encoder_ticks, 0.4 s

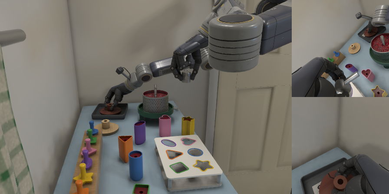R joints 10 52 -51 35 4 -38 93, 751 -158 35, 38 36 -85, 71 -71 2, 24, tips 15 25 124, 24 62 125, 6 66 126, -10 43 56, -22 42 51. L joints 34 80 -82 127 49 -102 85, 401 89 251, 0 0 -100, -100 -3 0, 21, tips 15 -26 124, 24 -62 125, 6 -62 125, -10 -43 56, -22 -42 51. Torso joints 608. Base. Camera 403 869 444, 16 -93 -32, -99 -16 -2
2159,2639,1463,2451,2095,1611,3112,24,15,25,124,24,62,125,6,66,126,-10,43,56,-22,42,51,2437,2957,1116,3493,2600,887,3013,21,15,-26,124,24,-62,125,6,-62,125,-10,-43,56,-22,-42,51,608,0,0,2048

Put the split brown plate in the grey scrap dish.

2164,2637,1464,2462,2096,1604,3108,34,15,19,124,24,68,125,6,71,126,-11,43,56,-22,42,51,2437,2958,1118,3494,2601,886,3013,6,17,-38,121,23,-55,123,6,-57,123,-10,-43,56,-22,-42,51,608,0,0,2048
